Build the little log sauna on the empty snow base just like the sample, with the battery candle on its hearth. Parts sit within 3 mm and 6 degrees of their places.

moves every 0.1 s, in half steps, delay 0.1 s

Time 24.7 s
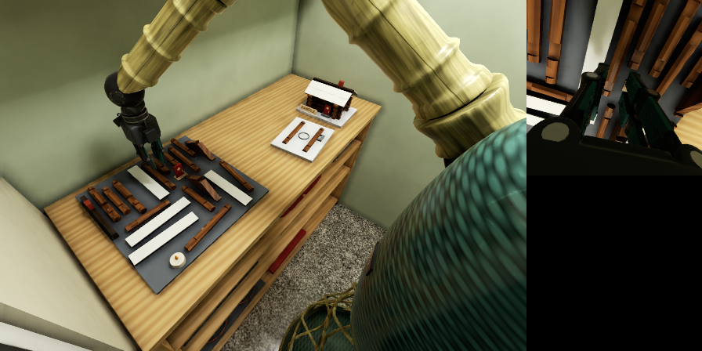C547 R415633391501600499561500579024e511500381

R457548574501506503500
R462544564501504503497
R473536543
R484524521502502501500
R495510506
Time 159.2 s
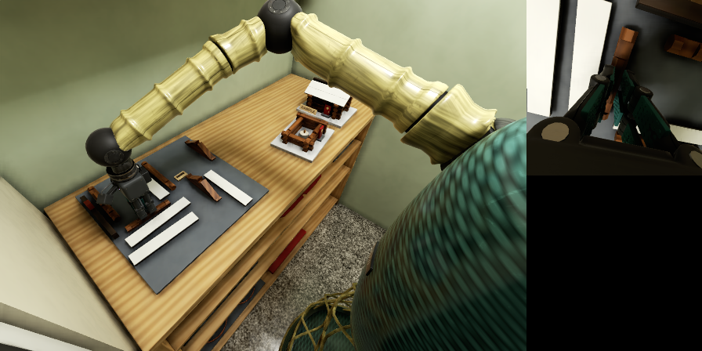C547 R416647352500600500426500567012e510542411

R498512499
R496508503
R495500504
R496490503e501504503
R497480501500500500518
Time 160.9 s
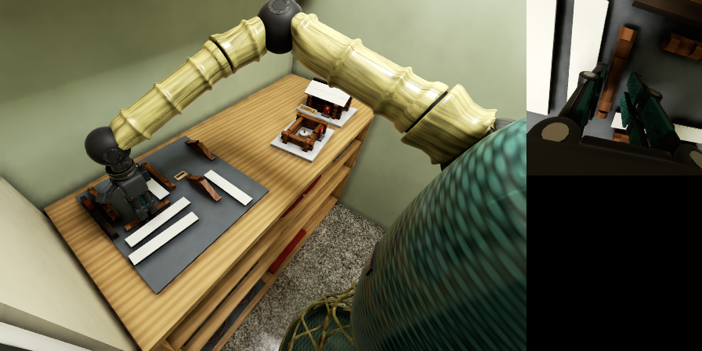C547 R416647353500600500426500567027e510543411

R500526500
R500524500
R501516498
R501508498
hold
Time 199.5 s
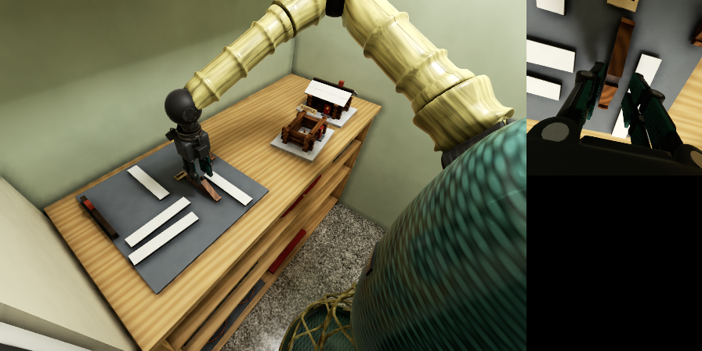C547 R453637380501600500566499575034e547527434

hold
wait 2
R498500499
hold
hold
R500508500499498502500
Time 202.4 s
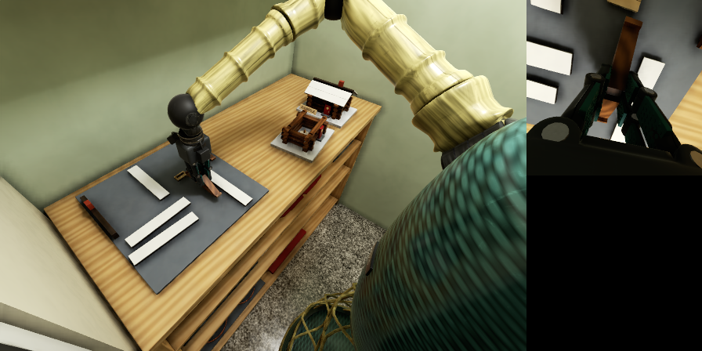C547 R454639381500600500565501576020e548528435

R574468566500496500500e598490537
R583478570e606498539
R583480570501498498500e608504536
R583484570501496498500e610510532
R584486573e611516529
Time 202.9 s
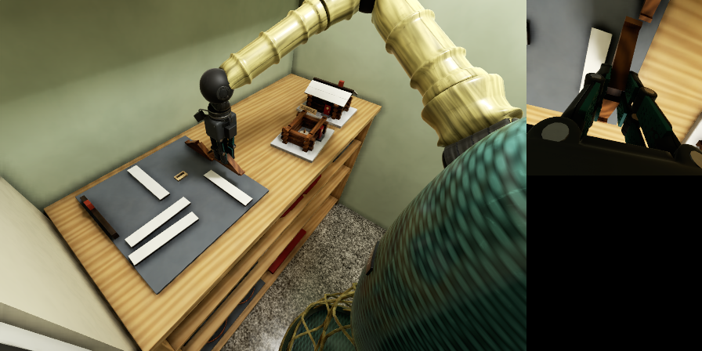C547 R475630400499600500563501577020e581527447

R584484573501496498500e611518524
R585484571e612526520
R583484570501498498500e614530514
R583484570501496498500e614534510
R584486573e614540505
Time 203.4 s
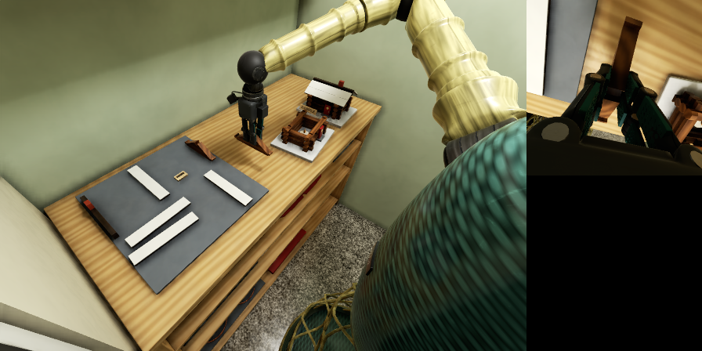C547 R496626417499600500561501579020e607533451

R584486573501498498500e613544500
R584486573501496498500e608554495
R583484570e606562492
R583484570502498496500e599566488
R584484573502496496500
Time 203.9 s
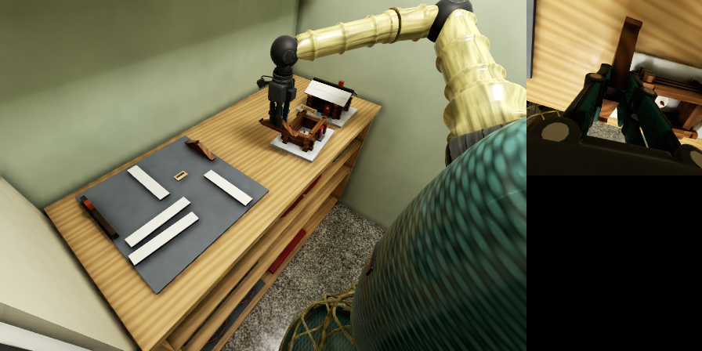C547 R519622437499600499559501581020e638547451

R584484573501496498500
R582484572
R579486568501498498500
R574490566502496496500
R565496556
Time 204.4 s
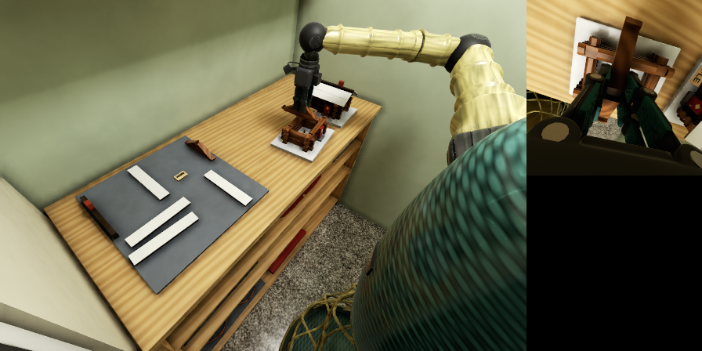C547 R543618458499600499556501583020e664573443

R554502548501498498500
R543512538503498499500
R533520528
R518526514
R504526505
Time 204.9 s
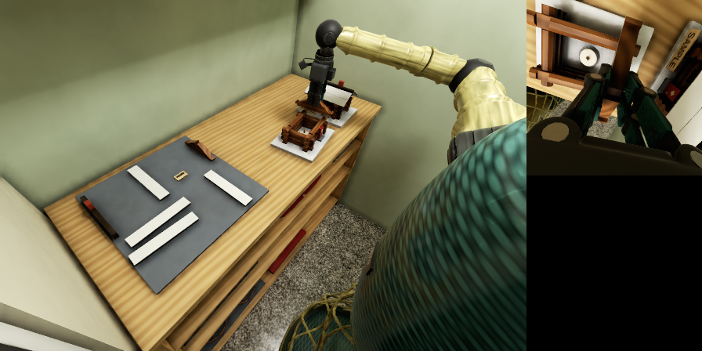C547 R555620468499600500554500584020e671583439

R500516500
hold
hold
hold
hold
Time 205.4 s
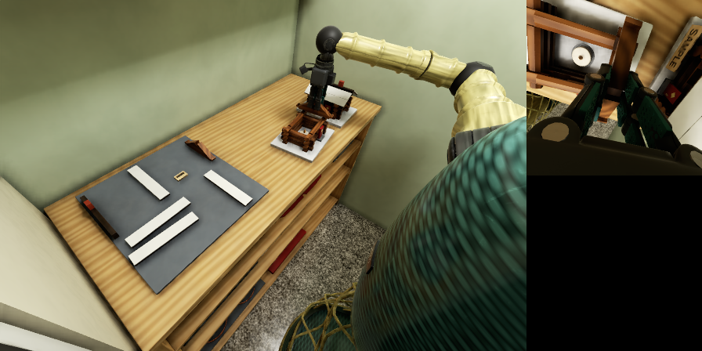C547 R556624469499600501555500584020e672584439

hold
R497498496
hold
hold
hold
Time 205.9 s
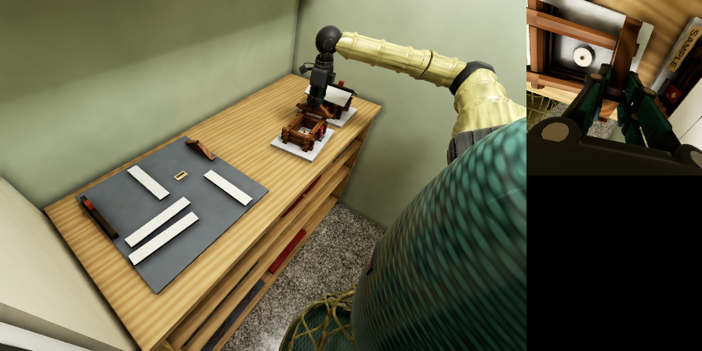C547 R556624469500600501555500584020e671584439

R500504500498498499500
R498510499
R496514498
R496514498
R499512497
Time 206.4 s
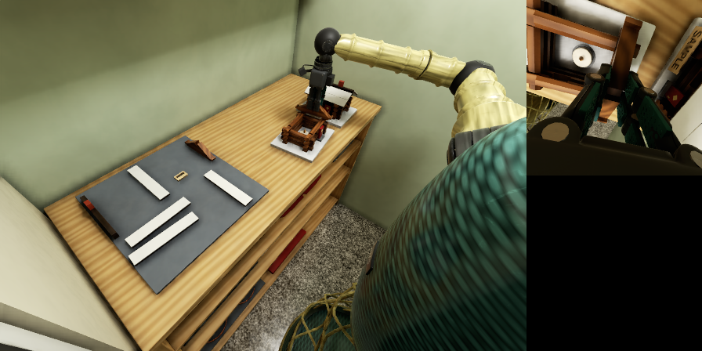C547 R556627469500600500554500584020e671583439

R499510497
R501506498
hold
hold
hold
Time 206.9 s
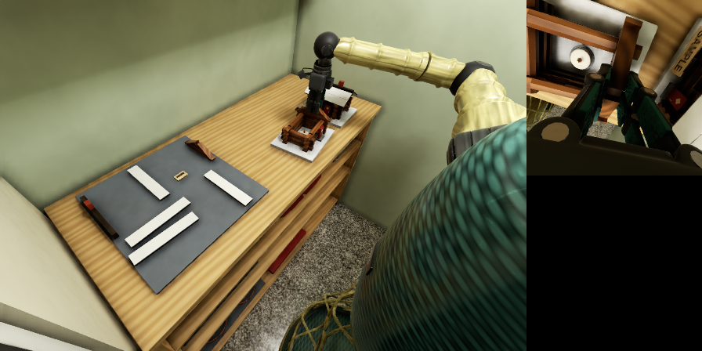C547 R556629469500600500554500584020e671584439

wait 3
R501500498
hold
hold
R498500499500500500515
R498500499500500500505
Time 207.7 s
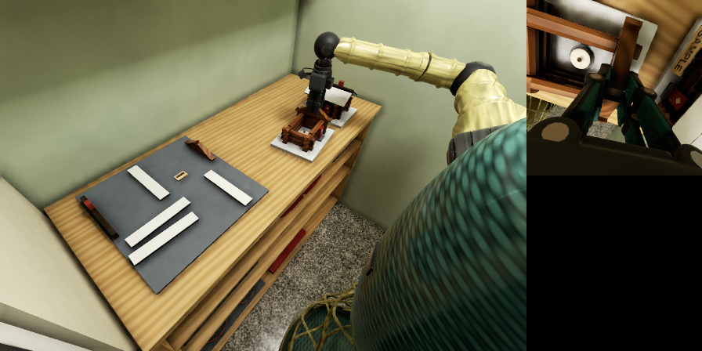C547 R556629469500600500554500584020e672584439

hold
hold
R501490498
R501476498
R493456496
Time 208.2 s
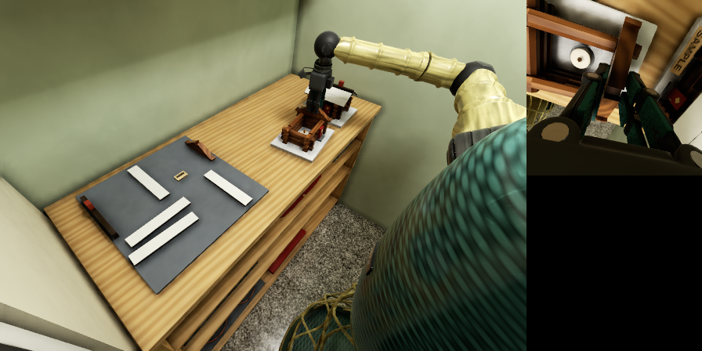C547 R556627469500600500554500584025e672584439

R481436493500502500500
R461438484
R431462473500502500500
R408488464501502498504
R401504460501504498500
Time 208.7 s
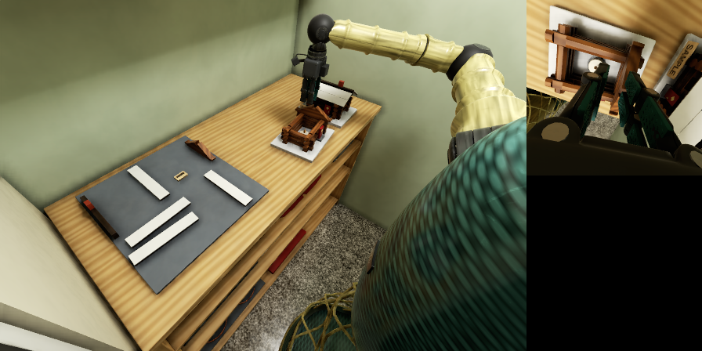C547 R545616465500600500555500584025e664573443

R400512457500504500500
R400516459
R401518460499502502500
R402520463499504502500e402446515
R403520465501504503500
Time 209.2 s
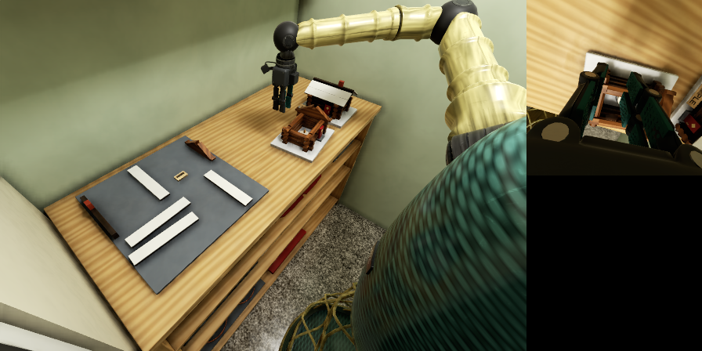C547 R518619455501600500557499582029e639547450

R406522469501504503503
R405520466
R402520463499502502497
R401518460499504502500e398480497
R402518463e397488494
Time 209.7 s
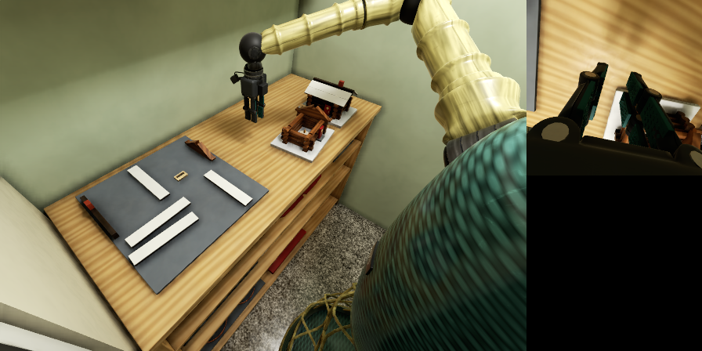C547 R492625446502600500560499580028e609534451

R403520465501504503500e396488489
R401518465e396490484
R400518462501502503500e397496481
R402518463499504502500e399500477
R406518465499504502505e405506475
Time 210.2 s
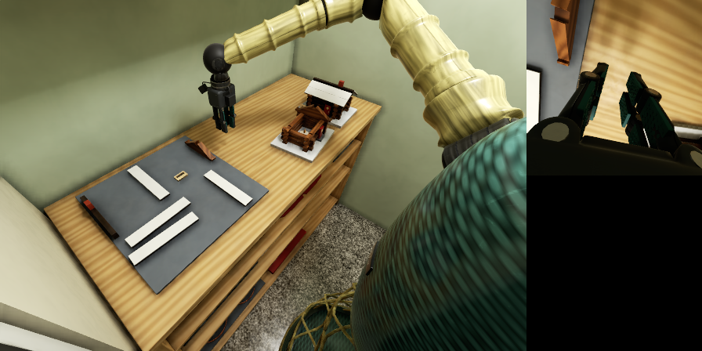C547 R463631435501600500563499578028e574531447

R411518467e412508475
R423518471501502503500e424510477
R436518476501502503497e439512479
R455518483e455514486
R472516492
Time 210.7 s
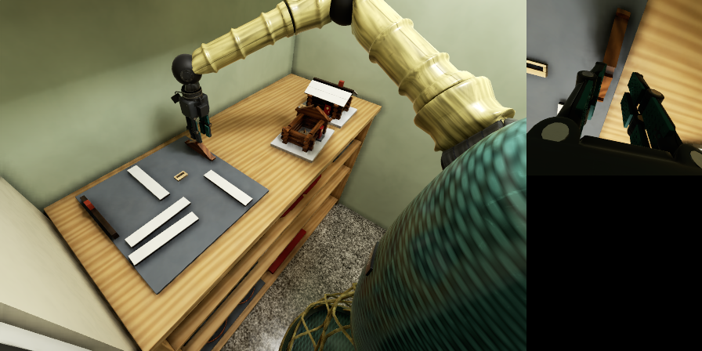C547 R444635428501600499564500577031e557533441

R488512496
hold
hold
hold
hold
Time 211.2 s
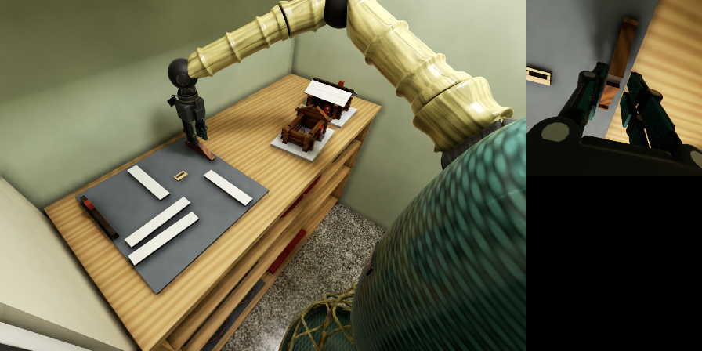C547 R442637427500600500564500577030e553535440

R497508501500502500500
R496518503
R497528501
R498530499
R501526498
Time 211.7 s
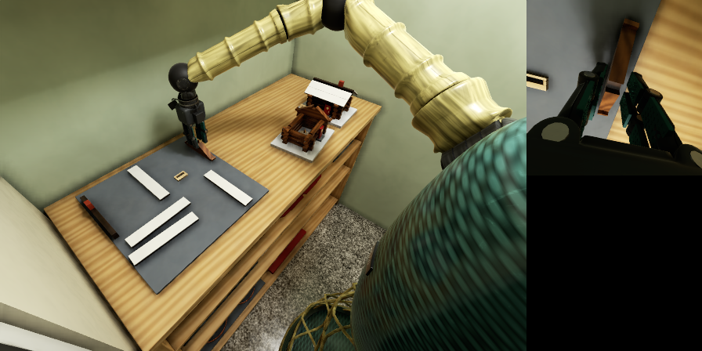C547 R441642428500600499565500576030e552536440

R501518498
hold
hold
R500498500500500500491
R500500500
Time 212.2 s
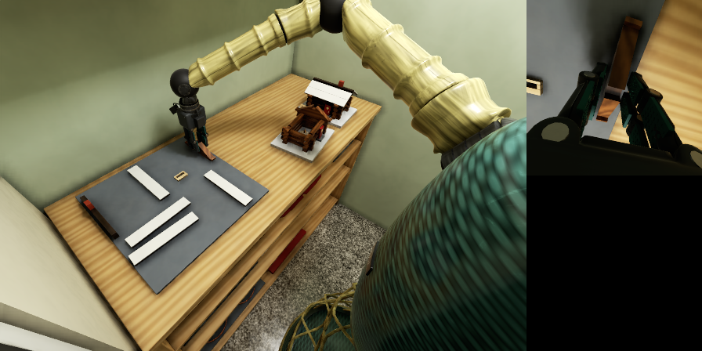C547 R441645428500600500565500576029e551538440

hold
hold
R499498497500500500490
hold
hold
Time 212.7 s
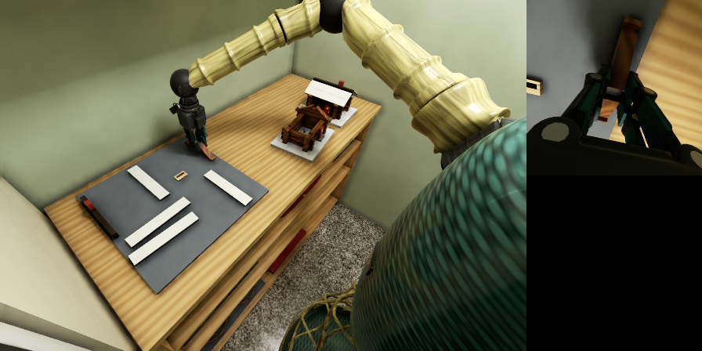C547 R441645428500600499565500576020e550538440

hold
R502496501e505502503
R504486500e512496504
R513474500e520490506
R543464504500498500500e546480515
R574464509e575478525
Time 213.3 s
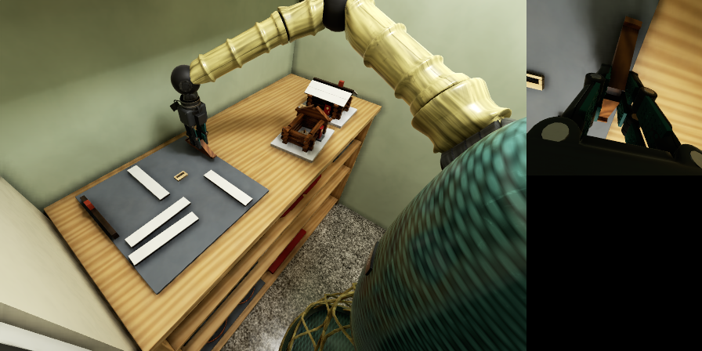C547 R444642428500600500564500576020e553537441

R596468514500496500500e595478529
R603474515e602484528
R604476513499496497500e608488527
R605474514499496497500e610492523
R605474514499496497500e612500520
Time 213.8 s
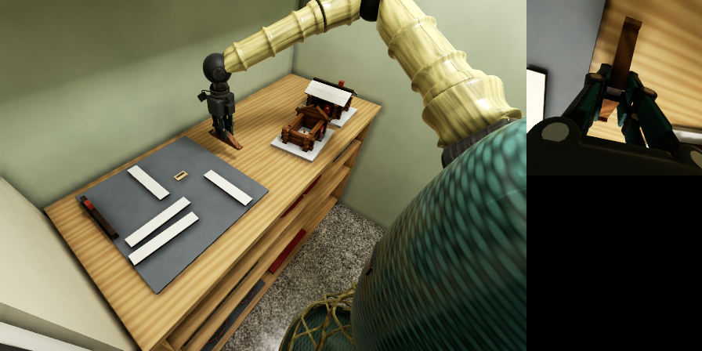C547 R470634432499600500562500579020e578532448

R605476514499496497500e615508517
R605476514501496498500e615512512
R604476513501496498500e615518508
R604476511499496497500e617528504
R605476514499496497500
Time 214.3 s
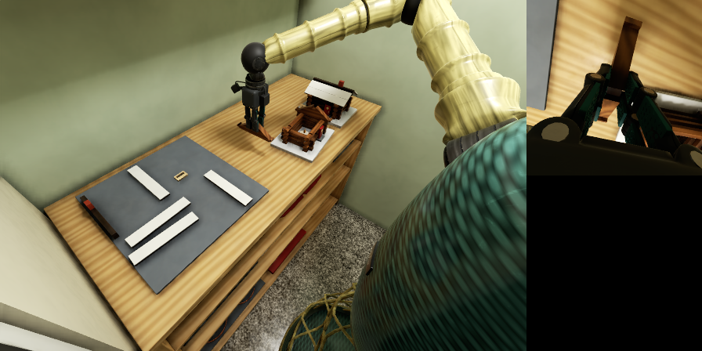C547 R498627436499600500559500581020e610534452

R605476514499496497500
R604476513499496497500
R602480512499496497500
R597484512
R582494511501498498500
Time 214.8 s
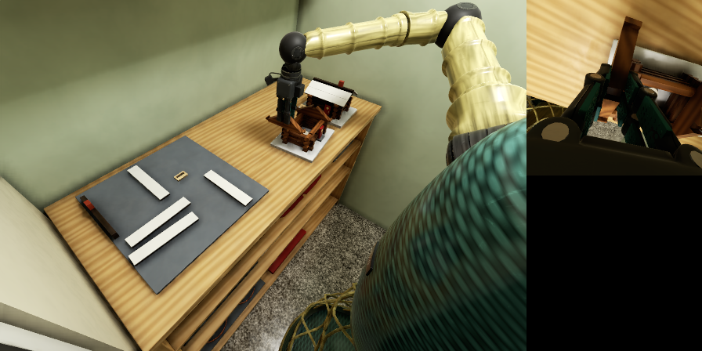C547 R526621439499600500556501583020e643549450

R562506507501498498500
R534516504
R515520501
R505514498
R501504498501498498500
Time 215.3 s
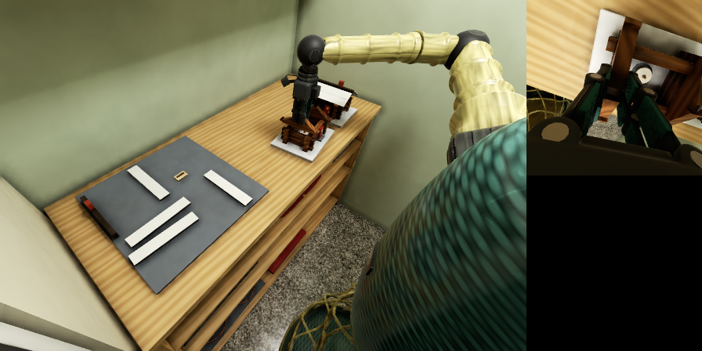C547 R538624441500600500555500584020e658564446

hold
R500498500500500500500
R501500498
R501504498
R498508499501498498500
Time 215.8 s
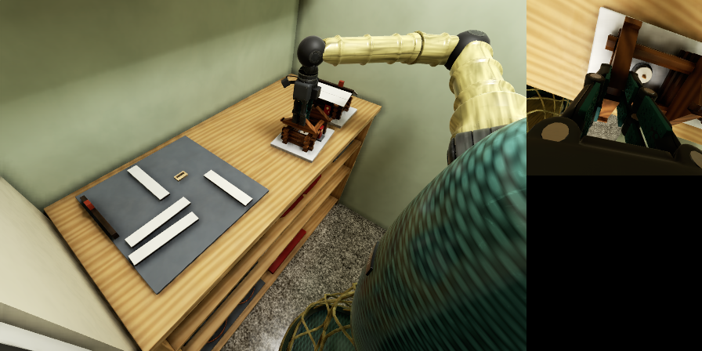C547 R538624441500600500555500584020e658565446

R498512499
R498514499
R501514498
R501512498
hold
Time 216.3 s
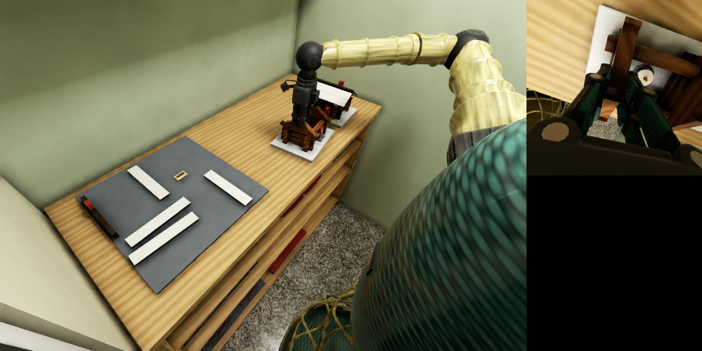C547 R538628441501600500554499584020e657564446

R498500499500502500500
hold
hold
R501500498500500500514
R501500498500500500505
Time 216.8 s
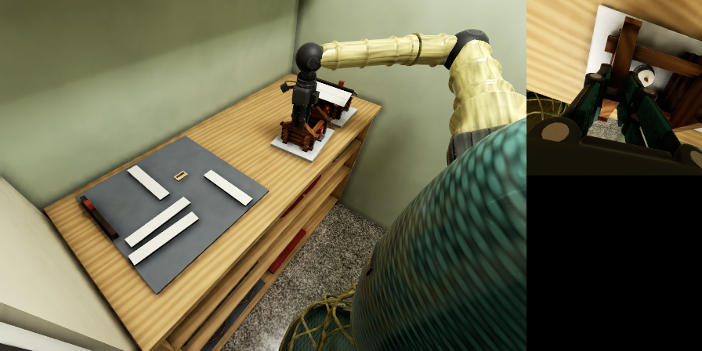C547 R538628441501600500554500584020e657564446

hold
hold
R498496499
R498482499
R496464498
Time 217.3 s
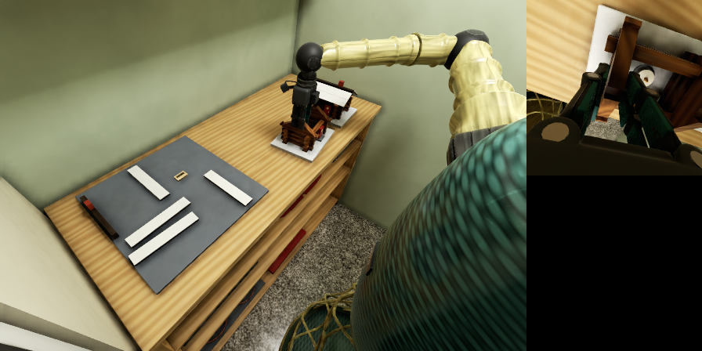C547 R538628441501600500554500584025e657564446

R485448490
R466444482500500500503
R437464470e433428517
R411490458500502500503
R401510453500504500500
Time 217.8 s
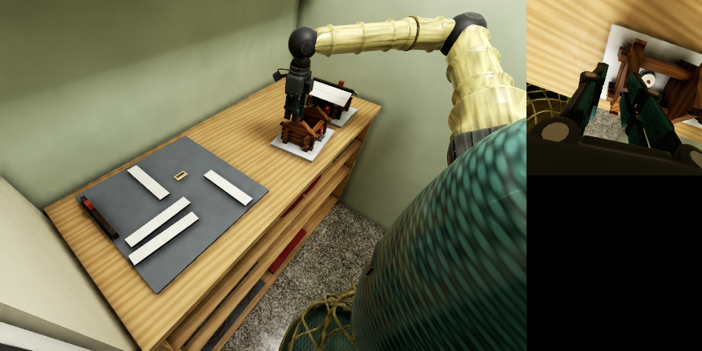C547 R525617435501600500555499584029e643549449

R401518453
R403522452499502502500
R401524451499504502504e376450501
R399524452e377462497
R401524453499502502500e378468491
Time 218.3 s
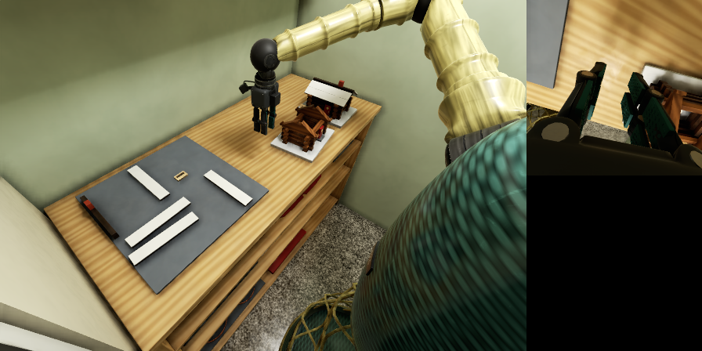C547 R501623424501600500557499582033e616533451

R401522453499504502500e380476487
R401522453501504503503e385480483
R401524453e385488479
R401524453499502502500e389496476
R401524453499502502500e390502472
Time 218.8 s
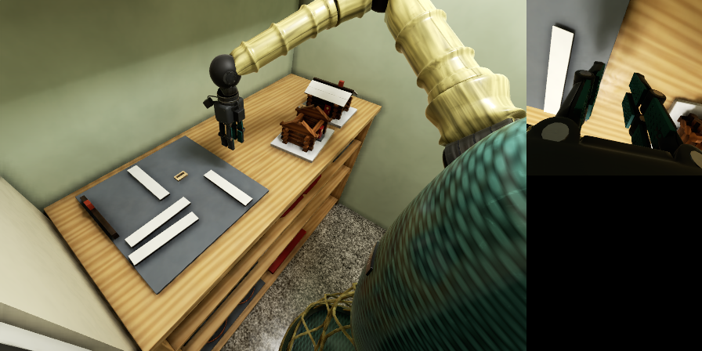C547 R474629411502600500559499581036e582526447

R402524454501504503504e393504467
R402524454e397508464
R401522453501502503500e399514461
R400522455499502502500e400518457
R400524455499504502504e404522455
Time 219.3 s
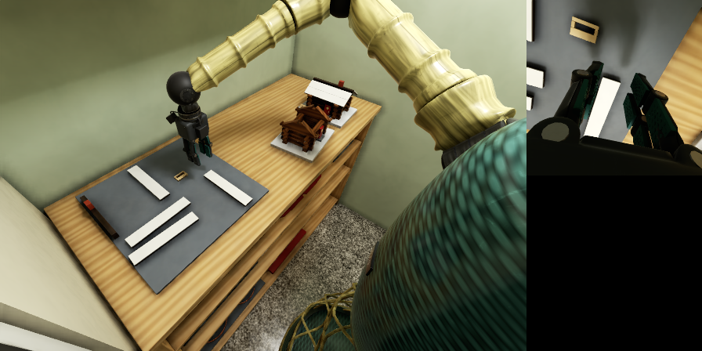C547 R444636397502600500561499579040e547529435

R400524455e406524451
R401524456501502503500e410528449
R405522457501502503500e418528449
R415522460501504503500e426530451
R429520468e441528458
